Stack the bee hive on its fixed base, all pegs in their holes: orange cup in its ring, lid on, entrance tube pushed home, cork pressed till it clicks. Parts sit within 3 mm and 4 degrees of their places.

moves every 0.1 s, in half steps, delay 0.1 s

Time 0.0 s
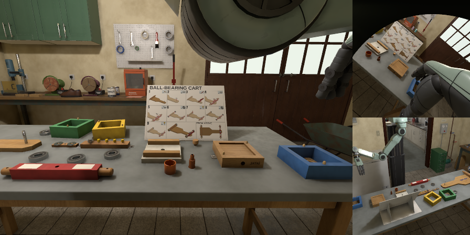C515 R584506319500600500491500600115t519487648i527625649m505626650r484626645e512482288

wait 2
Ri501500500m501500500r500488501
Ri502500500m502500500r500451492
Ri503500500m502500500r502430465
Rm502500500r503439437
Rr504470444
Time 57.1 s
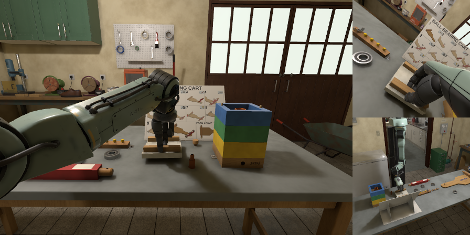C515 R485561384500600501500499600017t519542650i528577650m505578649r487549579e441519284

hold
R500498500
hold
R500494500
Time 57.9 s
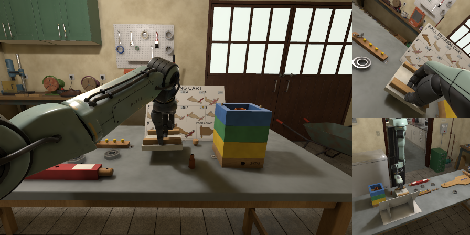C515 R486553384500600502500498600017t519542650i528577650m505578649r487549579e442519285

R531402492502502501500
R539404492502502501500
R550408492503500503500
R560412492
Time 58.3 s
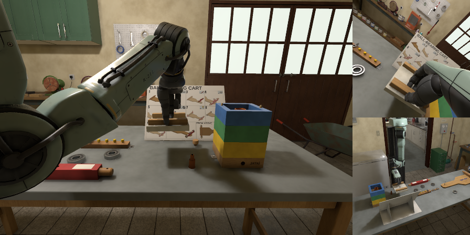C515 R492533382499600504501496600017t519542650i528577650m505578649r487549579e448519293

R568418492500500502500
R575424494502500501500
R581432495
R587438493
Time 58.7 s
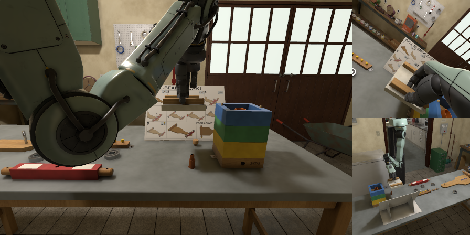C515 R506515381498600506501494600017t519542650i528577650m505578649r487549579e464515305

R591446492500502500500
R593456494
R598466495
R599474494
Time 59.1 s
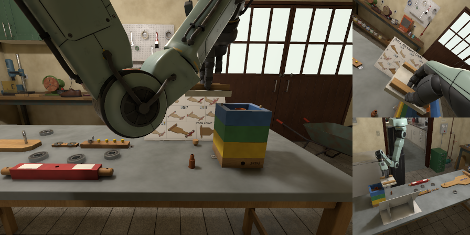C515 R527503379497600505501495600017t519542650i528577650m505578649r487549579e482508312

R601486494
R599500494
R585520494
R562538493
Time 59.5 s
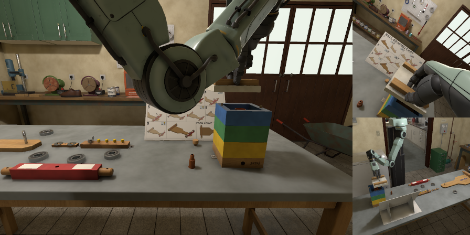C515 R549500378496600505501495600017t519542650i528577650m505578649r487549579e497499314

R532540496
R510534500
R498522500
hold
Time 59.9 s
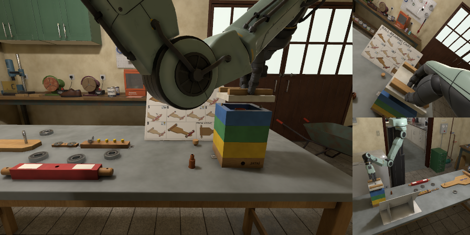C515 R558509377497600505501495600017t519542650i528577650m505578649r487549579e499498313

R498500500
hold
hold
hold
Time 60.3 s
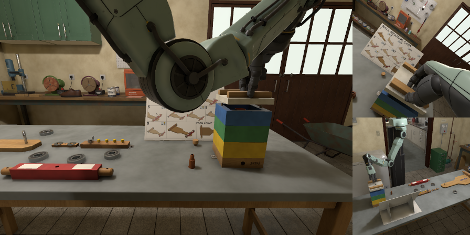C515 R558510378497600505501495600017t519542650i528577650m505578649r487549579e498499313

R500504498504502501500
R499508496508504500500
R499510496506502501500
R500510498
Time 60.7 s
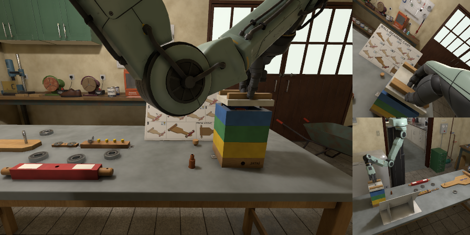C515 R558511377497600508503492600017t519542650i528577650m505578649r487549579e497500311

R500510500500500500500
R500510500
R498510500498500500500
R500510500496500501500
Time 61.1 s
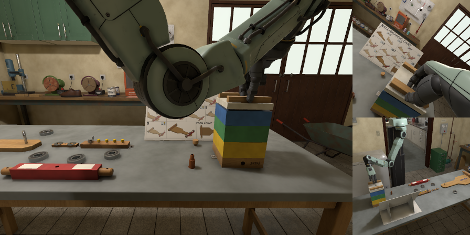C515 R558514377497600508503492600017t519542650i528577650m505578649r487549579e496501311

hold
R500500500
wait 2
Rt496490499i500505500m500505500
Rt497492499m500507500
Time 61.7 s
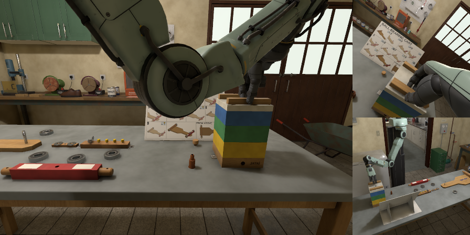C515 R558515377496600506503494600017t519542650i528577650m505578649r487549579e496501311

Rt498493498i500505499m500506499
Rt498489499i500503500m500503500
Rt498495499i499500500m500498500
Rt498498500i500498501m500497501
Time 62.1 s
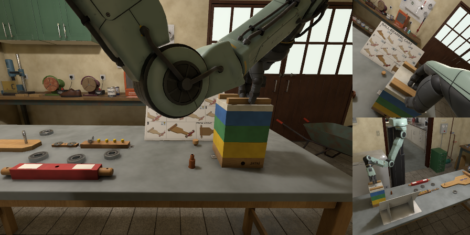C515 R558515377496600506503494600033t516531648i528583650m505584649r487549579e496501311

Rt499502500i500498500
Rt499502500
Rt500502500
hold
Rt500501500
hold
R500498500
R500478500
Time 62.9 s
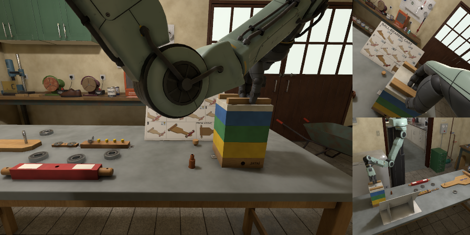C515 R558515377496600506503494600030t514532648i528581650m505581650r487549579e496501311

R500458500
R500452500
R498460500
R498476500
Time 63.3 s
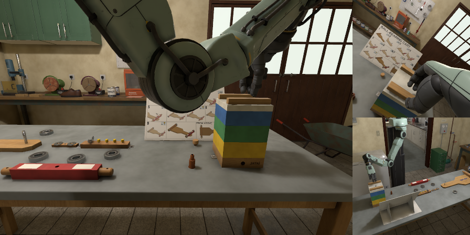C515 R558508377496600506503494600030t514532648i528581650m505581650r487549579e498499312

R500492500
hold
hold
hold
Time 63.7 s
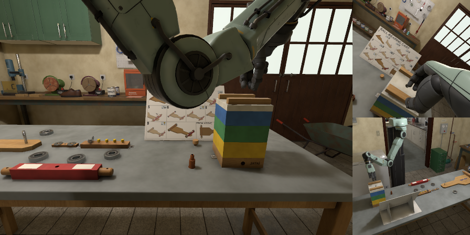C515 R558505377496600506503494600030t514532648i528581650m505581650r487549579e500498313

Rt500495501i499506502m501495498
Rt501482503i497520503m501481484
Rt503466502i494535501m502472463
Rt505462499i494535497m502478448
Rt505472496i495524495m502491459
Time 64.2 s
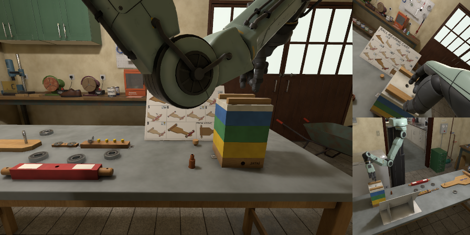C515 R558505377496600506503494600047t515515651i525601653m506562632r487549579e500498313

Rt503485497m501500479
Rm501501492
Rm500500497
hold
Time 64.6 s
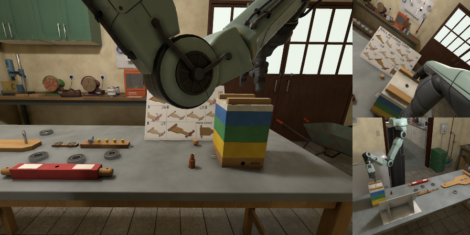C515 R558505377496600506503494600080t520487647i520620650m508553591r487549579e500498313

hold
R487496481500502500500t500506501i499500500
R472494460500506502500t500510501i500497500
R462500435504516507500t500512501i500493500
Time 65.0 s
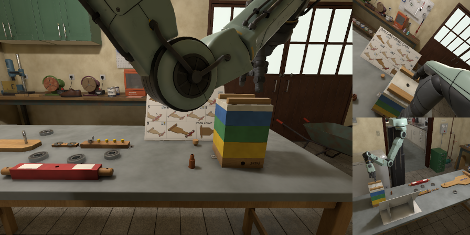C515 R556505374496600506504494600077t520490648i519619650m508553590r487549579e499498312

R459508415509524512500t500511500i500491499
R457522410516526515500t500511500i500490499
R458534413518528516500t500511500i500490500
R455544425519526518500t500511500i500490500
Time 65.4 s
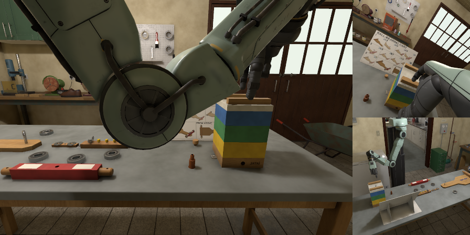C515 R547508357490598517523486596057t520505649i520608650m508553590r487549579e488508300

R454548439519522520500t500511500i500489500
R452552454520520522500t500511500i500489500
R451556469518520524500t500510500i500489500
R453558483517518527500t500509500i500490500
